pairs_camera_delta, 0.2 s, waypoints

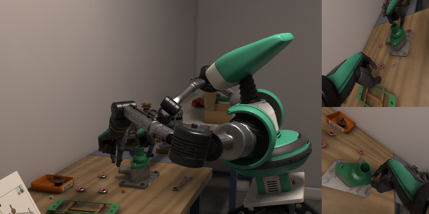R -61 185 1768, 1 99 15, -89 -6 45, 1, tips 14 36 123, 16 59 124, 6 44 70, -10 40 62, -21 40 56. L -150 181 1511, -2 99 17, 46 16 -88, 15, tips 15 -26 124, 15 -68 126, 6 -44 74, -10 -40 66, -21 -39 59. Base. Camera 575, 1 -99 -17

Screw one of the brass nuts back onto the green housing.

R: position x=-1 y=+0 z=+1 rotation rx=+0.6 ry=+27.6 rz=+4.4 grip=-1 thumb thumb_x=+2 thumb_y=+10 thumb_z=-3 index index_x=+1 index_y=-7 index_z=-2 middle middle_x=+0 middle_y=+0 middle_z=-3 ring ring_x=+0 ring_y=+0 ring_z=-3 little little_x=+0 little_y=+0 little_z=-1 | L: position x=+0 y=+0 z=+0 grip=-1 thumb thumb_x=+0 thumb_y=+0 thumb_z=+0 index index_x=+0 index_y=+1 index_z=-1 middle middle_x=+0 middle_y=+0 middle_z=+0 ring ring_x=+0 ring_y=+0 ring_z=+0 little little_x=+0 little_y=+0 little_z=+1 | base forward=+0 left=+0 turn_left=+0.0
